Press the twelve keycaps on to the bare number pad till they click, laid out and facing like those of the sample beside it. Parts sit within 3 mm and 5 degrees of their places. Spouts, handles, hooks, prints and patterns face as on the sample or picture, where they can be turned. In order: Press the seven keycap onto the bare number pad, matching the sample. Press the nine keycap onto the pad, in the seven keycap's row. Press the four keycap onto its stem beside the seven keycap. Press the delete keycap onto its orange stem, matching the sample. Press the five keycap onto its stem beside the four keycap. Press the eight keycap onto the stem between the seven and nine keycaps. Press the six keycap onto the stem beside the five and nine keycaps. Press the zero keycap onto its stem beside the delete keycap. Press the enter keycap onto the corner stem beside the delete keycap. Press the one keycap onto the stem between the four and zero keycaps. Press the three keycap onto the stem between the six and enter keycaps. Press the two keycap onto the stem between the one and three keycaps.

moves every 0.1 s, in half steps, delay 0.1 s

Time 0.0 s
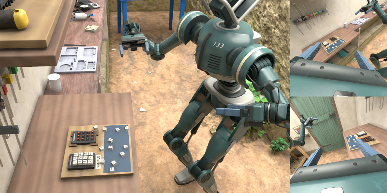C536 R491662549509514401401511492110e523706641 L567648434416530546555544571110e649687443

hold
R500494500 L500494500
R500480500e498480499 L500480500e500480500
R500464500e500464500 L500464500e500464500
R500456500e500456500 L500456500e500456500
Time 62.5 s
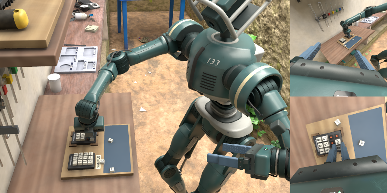C536 R449715468497594535600500510015e473656520 L548636377416530546555544571110e629676386

hold
R497526501
R497510501
R497496501498502499510
R497494501500502500505
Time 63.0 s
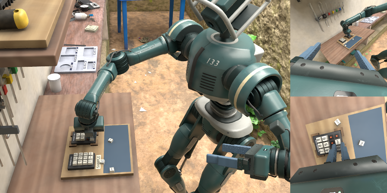C536 R449715468497594535600499510015e473656520 L547637376416530546555544571110e629676386

R497494501499500502500
hold
R500496500500500500507
R501484503500498500500
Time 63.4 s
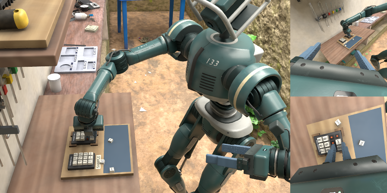C536 R449714468497594534600500509020e473656520 L547636376416530546555544571110e629676385

R501472513500492500500
R499478552500468500500
R499494588500444500500
R502508595500440500500
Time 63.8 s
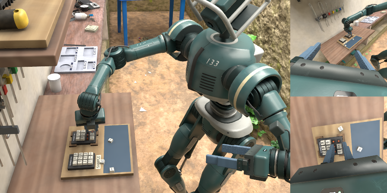C536 R449710475491594533597500525027e470654527 L547636376416530546555544571110e629676385

R502516576501452498500
R501512542501472498500
R501506513
hold
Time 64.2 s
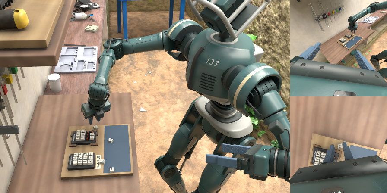C536 R449712488482594529585500553027e467654547 L547636376416530546555544571110e629676386

hold
R500516500
R500530500
R500532500
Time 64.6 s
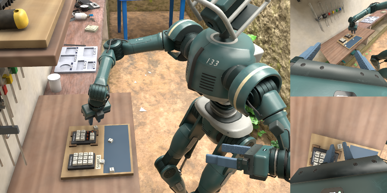C536 R449715488483594530585499552027e468654546 L547636376416530546555544571110e629676385

R500524500
R500514500
R500506500500500500483
hold
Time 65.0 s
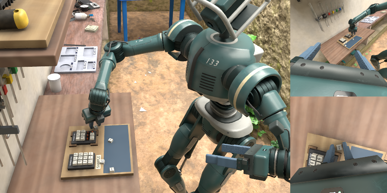C536 R449719488483594530585499552027e468657546 L547636376416530546555544571110e629676386

hold
hold
R498496499
R498478499500494500500
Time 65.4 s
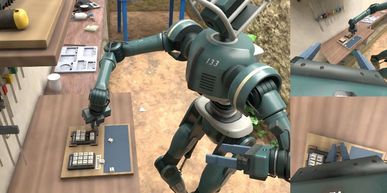C536 R449719488483594530585499552015e468657546 L547636376416530546555544571110e629676386

R499458497500484500494e494472506
R499458494500464500504
R495470489500442500500
R493484486500422500500
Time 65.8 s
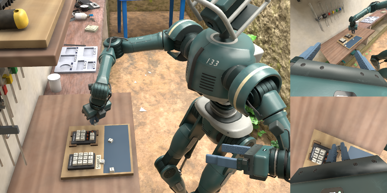C536 R448712487477594526573499568015e467652547 L547636376416530546555544571110e629676385

R494496484500408500500
R494500479500402500500
R496500478500400500500
R497500479500400500500e503484545
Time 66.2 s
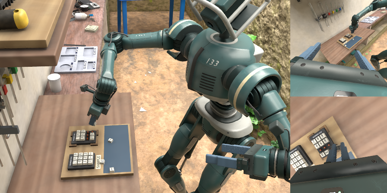C536 R447710483466594502505499600015e467649556 L547636376416530546555544571110e629676385

R499500480498400499500e504484544
R501500481498400499500
R502500482500400500500
R503500481500400500500
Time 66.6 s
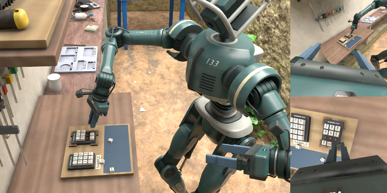C536 R447710479472594481444500583015e468647563 L547636376416530546555544571110e629676385

R503500481500400500500
R504500483500400500500
R504502486500404500500
R504504491499424502500
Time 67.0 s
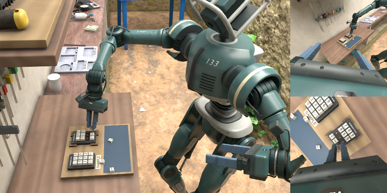C536 R448710475493594467403500524015e469647566 L547636376416530546555544571110e629676385

R503504492499448502500e498500489
R502502497500472500500
R500500500
hold
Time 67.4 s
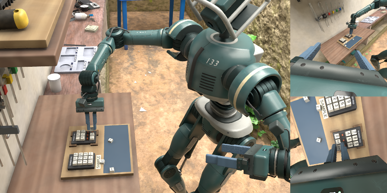C536 R448711474504594466400501491015e468647564 L547636376416530546555544571110e629676386

hold
R500502500500498500500
R500506500502496501500
R500514500
R500520500500498500500
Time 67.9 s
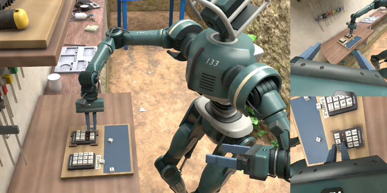C536 R448712474504594467401500489015e468648563 L547636376416530546555544571110e629676386

R500520500
R500520500
R500522500
R500524500
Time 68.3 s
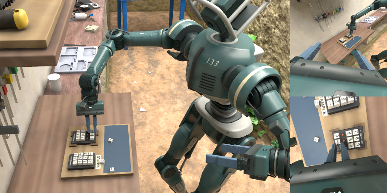C536 R448715474504594466401500488015e468650563 L547636376416530546555544571110e629676386

R500526500
hold
hold
R500510500
R500496500501500498510
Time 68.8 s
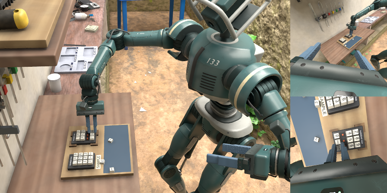C536 R448715474504594466401500488015e469650563 L547636377416530546555544571110e629676386

R500494500500500500505
R500494500
hold
hold
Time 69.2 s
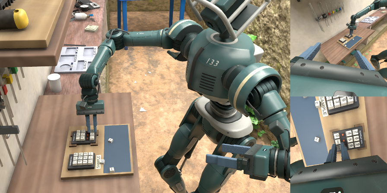C536 R448714474504594466401500488015e468649563 L547636376416530546555544571110e629676385

hold
R500496500500500500507
R502484497
R505472489498500499500
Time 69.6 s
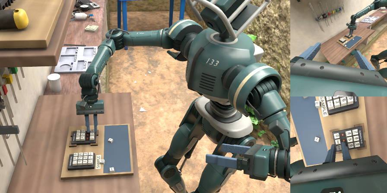C536 R448713474504594466401500488027e468649563 L547636376416530546555544571110e629676385

R518478466491500499500
R533492440485498497500
R545498417481496497500
R551498402475496498500
